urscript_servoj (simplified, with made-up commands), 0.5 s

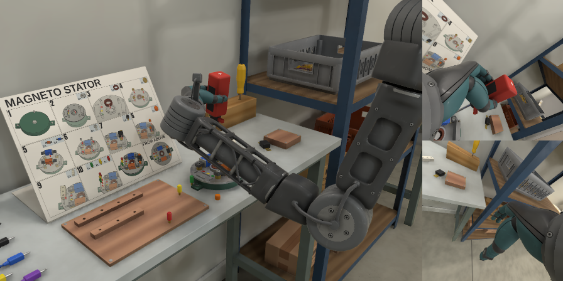R joints 82 30 -107 131 35 -89 107, 384 -30 109, 0 0 -100, 100 0 0, 86, tips 15 -4 125, 24 97 125, 6 98 125, -10 40 66. L joints -5 16 46 105 89 -71 25, 468 454 216, 45 -89 -12, -89 -46 4, 35, tips 7 -23 123, 21 -72 126, 5 -75 127, -12 -78 122. Torso joints 406. Base. Camera -473 733 529, 88 -25 -41, -27 -96 1
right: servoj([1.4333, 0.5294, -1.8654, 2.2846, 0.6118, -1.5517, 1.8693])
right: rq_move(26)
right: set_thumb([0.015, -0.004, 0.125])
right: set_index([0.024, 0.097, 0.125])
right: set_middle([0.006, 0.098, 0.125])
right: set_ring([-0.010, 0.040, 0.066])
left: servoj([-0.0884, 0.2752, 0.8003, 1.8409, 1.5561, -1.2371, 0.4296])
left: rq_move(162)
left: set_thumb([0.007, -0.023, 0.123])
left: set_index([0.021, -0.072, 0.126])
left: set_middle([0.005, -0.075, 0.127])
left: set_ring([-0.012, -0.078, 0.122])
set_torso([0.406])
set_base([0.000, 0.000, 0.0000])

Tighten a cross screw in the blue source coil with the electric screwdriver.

right: servoj([1.4328, 0.5286, -1.8659, 2.2829, 0.6109, -1.5510, 1.8693])
right: set_thumb([0.015, -0.004, 0.124])
left: servoj([-0.0876, 0.2767, 0.8006, 1.8434, 1.5565, -1.2366, 0.4327])
left: rq_move(200)
left: set_thumb([0.017, -0.066, 0.103])
left: set_index([0.020, -0.046, 0.118])
left: set_middle([0.005, -0.059, 0.122])
left: set_ring([-0.012, -0.069, 0.121])
set_base([0.000, 0.000, 0.0002])
